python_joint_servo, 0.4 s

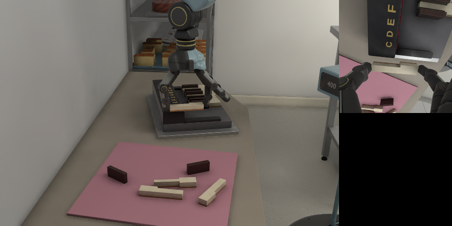R joints -5 35 -40 116 33 42 136, 575 -256 121, -2 1 -100, -98 19 2, 106, tips 0 -67 176, 30 126 155, 0 63 179, -30 123 158. Torso joints 490. Base. Camera 1117 880 610, -36 -85 -39, -92 39 0
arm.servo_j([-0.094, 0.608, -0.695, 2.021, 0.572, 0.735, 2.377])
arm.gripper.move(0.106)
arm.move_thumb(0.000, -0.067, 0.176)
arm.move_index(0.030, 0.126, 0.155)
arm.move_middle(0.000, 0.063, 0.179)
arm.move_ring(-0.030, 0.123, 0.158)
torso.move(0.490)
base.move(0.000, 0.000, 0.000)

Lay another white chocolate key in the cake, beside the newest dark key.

arm.servo_j([0.055, 0.561, -0.716, 2.132, 0.563, 0.673, 2.186])
arm.gripper.move(0.092)
arm.move_thumb(0.000, -0.065, 0.177)
arm.move_middle(0.000, 0.057, 0.180)
arm.move_ring(-0.030, 0.125, 0.156)
base.move(0.000, 0.000, -0.001)
